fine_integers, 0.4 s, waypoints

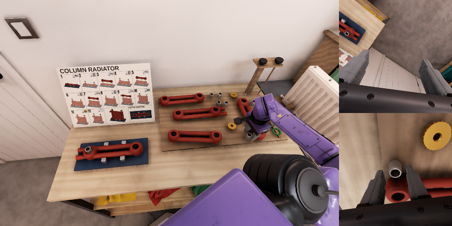R 229 -569 53, -4 -14 -99, 96 -29 0, 40. L 469 372 460, 0 0 -100, 0 100 0, 94. Base. Head -33 52. Camera 113 -41 694, 52 -34 -78, -54 -84 0
22857,-56947,5341,24539,18158,-1750,4001,46861,37208,46036,-2,31415,-1,9400,0,0,0,-5745,9021

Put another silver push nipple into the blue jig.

22901,-56986,4075,24520,18148,-1727,4001,46876,37203,46029,-1,31410,-2,9400,11,0,3,-5720,9015
